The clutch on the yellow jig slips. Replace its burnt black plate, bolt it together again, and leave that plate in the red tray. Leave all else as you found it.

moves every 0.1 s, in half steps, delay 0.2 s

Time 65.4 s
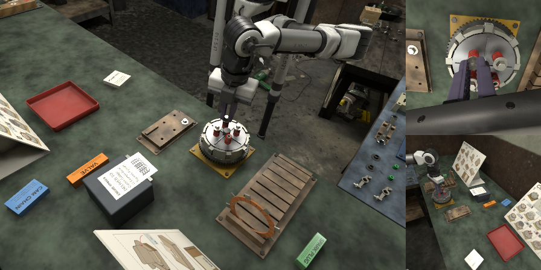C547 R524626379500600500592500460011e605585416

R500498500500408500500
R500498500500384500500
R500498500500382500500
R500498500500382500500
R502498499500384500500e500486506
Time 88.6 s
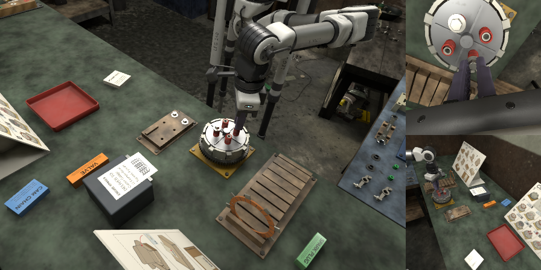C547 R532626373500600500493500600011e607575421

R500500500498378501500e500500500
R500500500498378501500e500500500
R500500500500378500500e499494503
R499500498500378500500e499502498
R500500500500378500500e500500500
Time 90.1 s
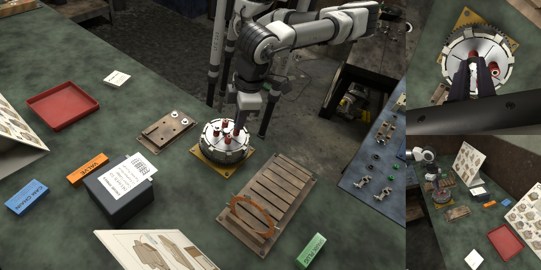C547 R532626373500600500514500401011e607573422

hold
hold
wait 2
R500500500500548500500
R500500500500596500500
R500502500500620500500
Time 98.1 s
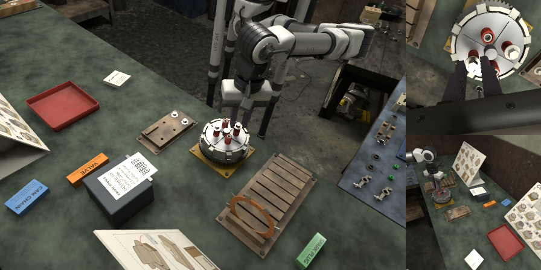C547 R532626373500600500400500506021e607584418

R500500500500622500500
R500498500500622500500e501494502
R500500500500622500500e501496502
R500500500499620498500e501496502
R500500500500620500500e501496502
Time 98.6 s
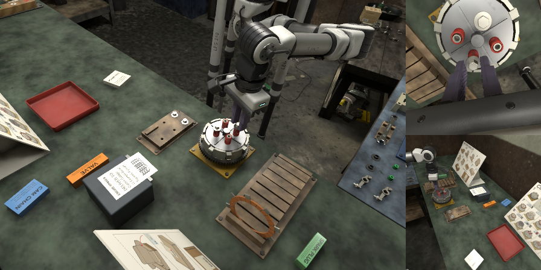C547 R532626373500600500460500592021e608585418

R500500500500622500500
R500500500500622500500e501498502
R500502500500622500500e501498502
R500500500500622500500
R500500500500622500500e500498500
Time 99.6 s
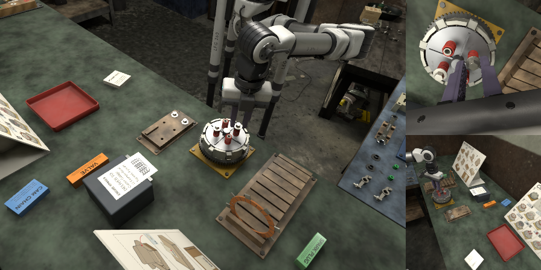C547 R532626373500600500599500483021e608585418

hold
hold
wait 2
R500500500500454500500e498478507
R500500500500408500500
R500500500500384500500
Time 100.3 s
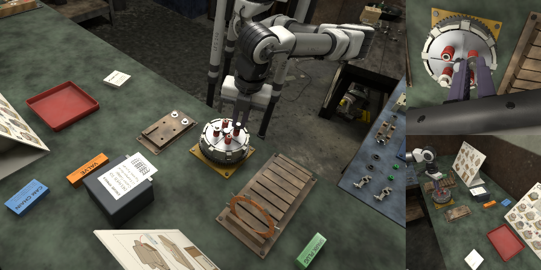C547 R532626373500600500595500469011e608585417

R500500500500384500500
R500500500500384500500
R500500500501384502500e499480509
R500500500501382502500e500492504
R498498501500382500500e499502498
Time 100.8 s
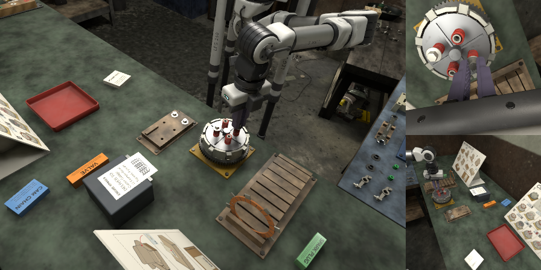C547 R532626373501600500581499559011e607576421

R498498501500384500500e499502498
R498498501500384500500e501496502
R500498500498382501500e503502501
R500498500498382501500e500500500
R500498500501384502500e502506499
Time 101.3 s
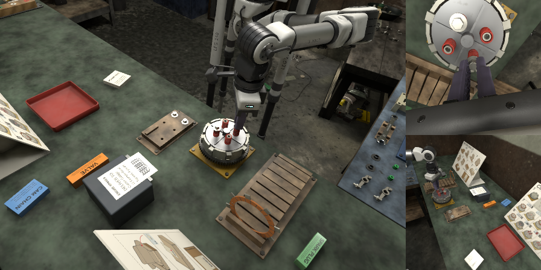C547 R532626373501600500490500600011e607575421

R500498500501384502500e499494503
R500498500498384501500e500500500
R500498500498382501500e498494501
R500498500500382500500e500500500
R500498500500382500500e498498501
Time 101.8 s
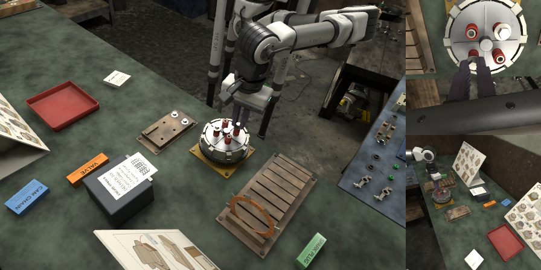C547 R532626373500600500409500541011e607575421

R500498500500384500500e499504498
R500498500500384500500e499500498
R500498500500384500500e498494501
R500496500500382500500e500498500
R500496500500382500500
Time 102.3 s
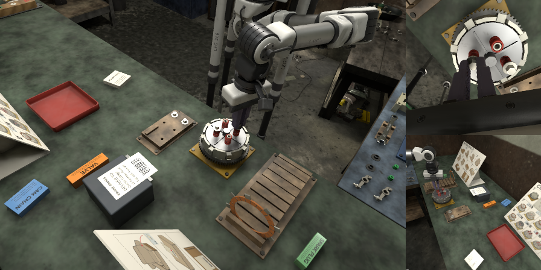C547 R532626373500600501419500442011e607575421

R500498500500390500500e495476510
R500500500500428500500
R500500500500468500500
hold
hold
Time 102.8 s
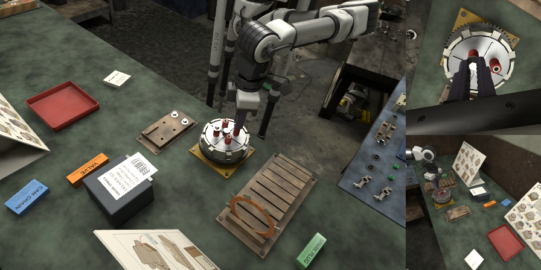C547 R532625373500600500498500400011e606571423

hold
R500490500
R496478501500506500500
R485470506500536500500
R472470511500570500500
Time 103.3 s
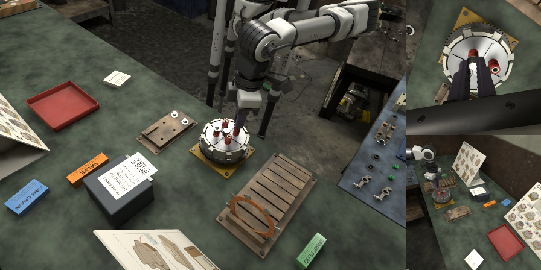C547 R532624373500600500501500400011e606571423

R462480513500596500500
R458490514500608500500
R458496514500612500500e477538464
R458498514500614500500
R456500515500614500500
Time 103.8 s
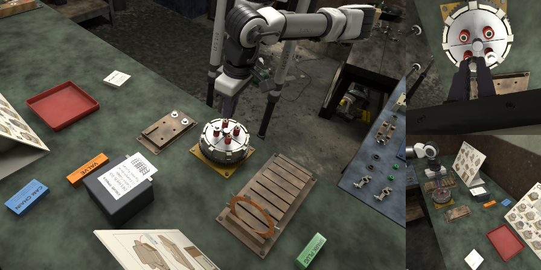C547 R523619376500600500434500425011e602573419

R457502517500612500500
R457500517500612500500e470512477
R456500515500612500500e470498484
R456500515500614500500
R456504515500614500500e467504483
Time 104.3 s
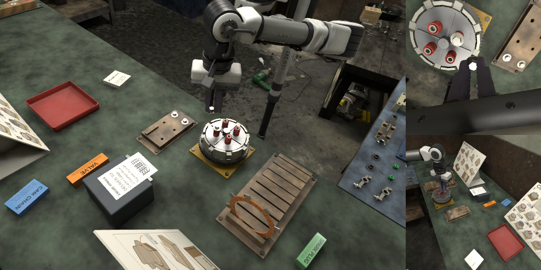C547 R512619380500600500401500516011e595581410

R456508515500612500500e471500486
R457508517500612500500e467508483
R457514517501614502500e469502486
R456522515501614502500e469506486
R456530515500612500500
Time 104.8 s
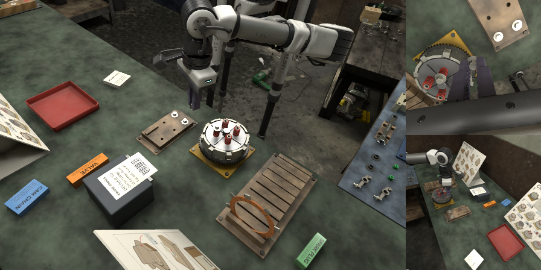C547 R501620384500600500462500592011e586581406

R456544515500610500500e467524481
R462568513500600500500e477522485
R469584510500584500500e483536485
R481580507500554500500
R493564503500524500500
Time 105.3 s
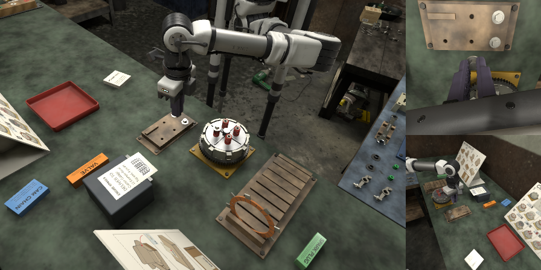C547 R490632387501600500553499585011e578585402

R498534501
hold
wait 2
R502500499
R502502499
R502504499
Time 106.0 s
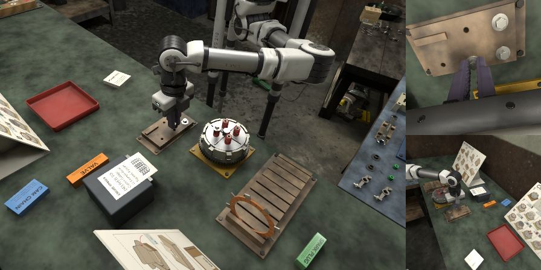C547 R489643388501600500567499574011e577592400

R500508500
R500510500
R499510498
R499510498
R500510500
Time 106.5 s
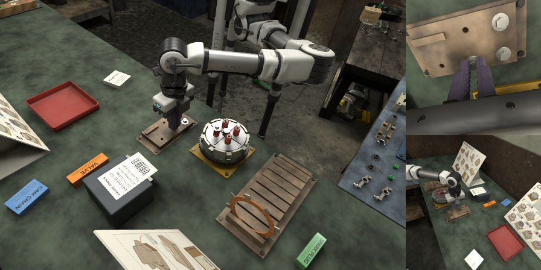C547 R489645388501600500567499574011e577593400

R500510500500500500511
hold
hold
hold
hold
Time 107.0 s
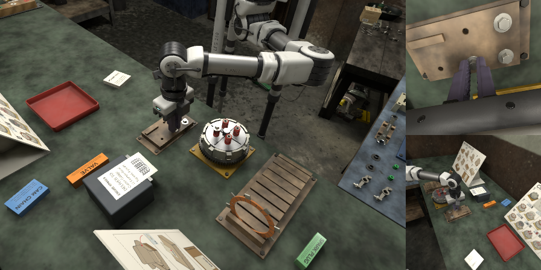C547 R489647388501600500567499574011e577594400

hold
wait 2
R500488500
R500474500
R502448499498504501500
R507426497500508500500
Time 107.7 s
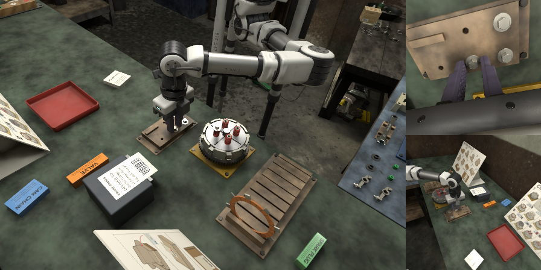C547 R489645388501600500567499575022e577594400

R520410490500520500500
R532408483500534500500
R553422471500556500500e535456525
R571444462500576500500e549472526
R584470452500590500500e562480532
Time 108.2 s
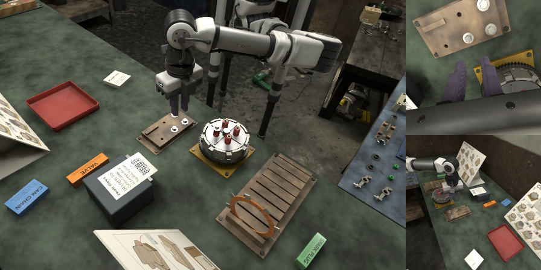C547 R494625385500600500579500561022e579586402

R588494451500596500500e560502526
R581512454499588498500e555504526
R565524464500570500500e543504522
R539530478500542500500
R514532492499516498478
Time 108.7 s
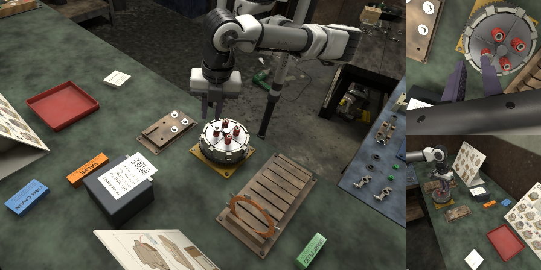C547 R515622373500600500599500489022e593583409

R499522498
R498510501
hold
hold
hold
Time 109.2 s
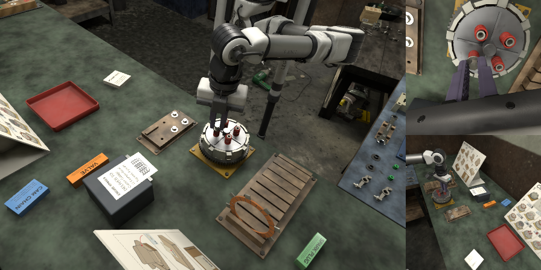C547 R518627372500600500597500477012e597584410

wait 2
R500500500500454500500
R500500500501406502500
R500500500501384502500
R500500500500382500500
R500500500502382499500
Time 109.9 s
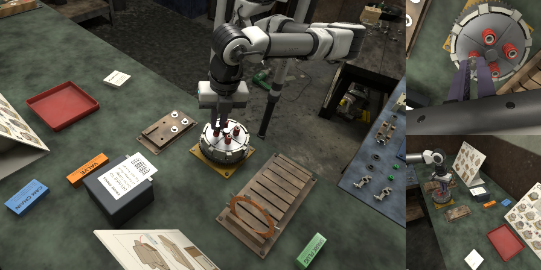C547 R518627372500600500598500519011e597582411

R500500500502382499500e498480507
R500500500500382500500e499492503
R500500500500382500500e499494503
R500500500500382500500e500500500
R500500500500382500500
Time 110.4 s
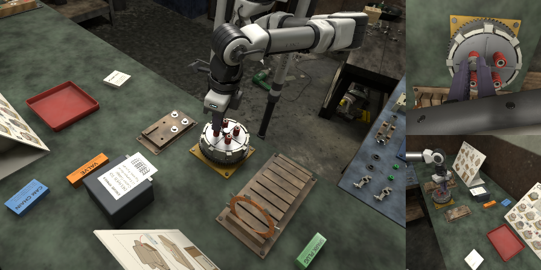C547 R518627372500600500532500595011e597576414

R500500500500382500500e501506497
R500500500500382500500
R500500500502382499500e500510496
R500500500500382500500e500500500
R500500500500382500500e500502500
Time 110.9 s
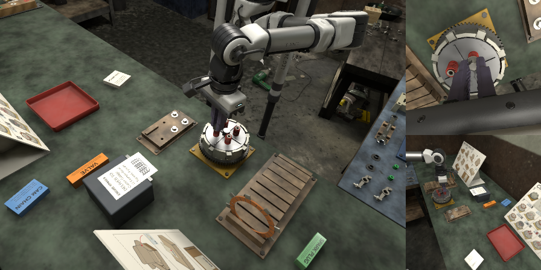C547 R518627372500600500434500575011e597575414

R500500500500382500500e502504499
R500500500500382500500
R500500500500384500500e502502499
R500500500500382500500
R500500500500382500500e501508497
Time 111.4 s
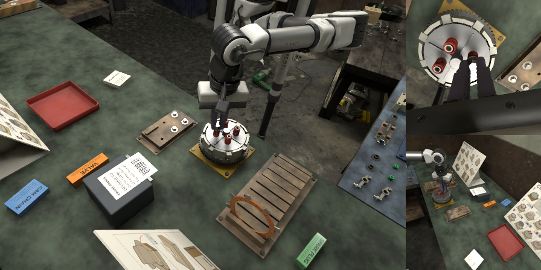C547 R518627372500600500402500479011e597575414

R500500500500382500500e500502500
R498500501500382500500
R500500500500382500500e501496502
R500500500500390500510
R500500500501428502500e500498500
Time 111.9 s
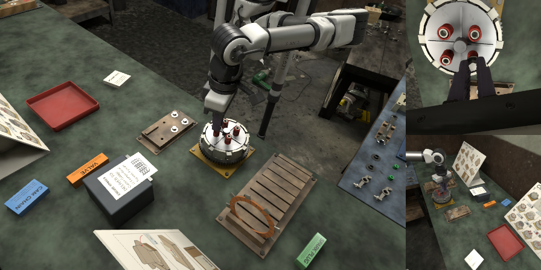C547 R518627372500600500470500405011e597574414

R500502500500468500500
R498502501500492500500
R500500500
hold
hold
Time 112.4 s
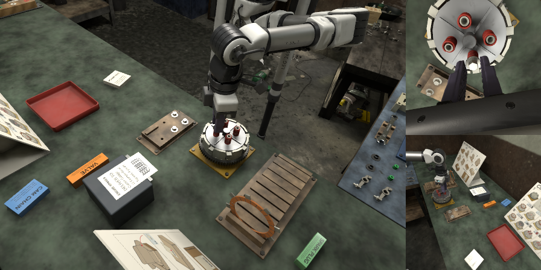C547 R518627372500600500513500401021e597574414

hold
hold
R500500500500548500500
R500500500500596500500
R500502500500620500500
R500500500500622500500
